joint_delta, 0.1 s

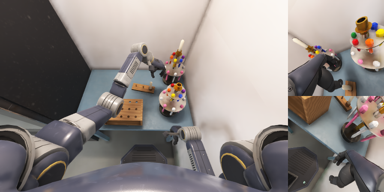R joints -4 -34 1 116 0 -69 4, 213 -191 63, -42 1 -91, 91 0 -42, 41, tips 15 19 124, 24 75 126, 7 74 125, -10 40 66, -22 39 60. L joints -17 55 -10 48 35 -76 -47, 589 -92 245, 0 0 -100, -32 95 0, 40, tips 16 -19 124, 24 -74 125, 6 -74 125, -10 -40 66, -22 -39 59. Torso joints 700. Base. Head 0 59. Camera 101 -1 786, 52 0 -86, 0 -100 0

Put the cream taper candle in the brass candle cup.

R500500500500500500500501t500499500i500500500m500500500r500500499l501500499 L509470508459447612570499t501499500i500499500m499500500r500500499l500500500
